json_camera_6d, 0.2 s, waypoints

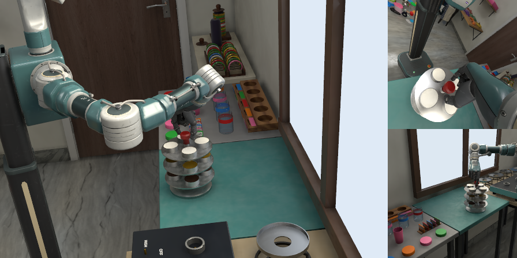R -26 13 1611, 10 88 46, -74 -25 63, 27, tips 15 18 125, 15 76 125, 6 44 74, -10 40 66, -22 39 59. Base. Camera 1745, -9 -89 -46
{"arm": {"position": [-0.026, 0.013, 1.611], "rotation": [-0.666, 0.400, -0.629, -0.740, -0.247, 0.626], "gripper": 0.027, "thumb": [0.015, 0.018, 0.125], "index": [0.015, 0.076, 0.125], "middle": [0.006, 0.044, 0.074], "ring": [-0.010, 0.040, 0.066], "little": [-0.022, 0.039, 0.059]}, "base": [0.000, 0.000, 0.000]}

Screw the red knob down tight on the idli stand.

{"arm": {"position": [-0.026, 0.014, 1.612], "rotation": [-0.224, 0.464, -0.857, -0.970, -0.020, 0.243], "gripper": 0.024, "thumb": [0.015, 0.021, 0.125], "index": [0.015, 0.073, 0.125], "middle": [0.006, 0.044, 0.073], "ring": [-0.010, 0.040, 0.066], "little": [-0.021, 0.039, 0.059]}, "base": [0.000, 0.000, 0.000]}
